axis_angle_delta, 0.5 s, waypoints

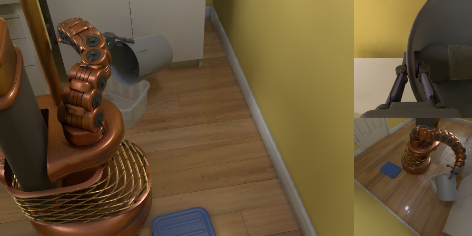R 284 599 453, 97 -8 -21, -22 -17 -96, 5. Camera 222 -1070 1674, 12 67 -73, 98 -18 -1

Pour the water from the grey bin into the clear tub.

position: -1.4 -0.9 -0.2; rotation: 0.57 -0.81 0.09 6.1; gripper: 0.0
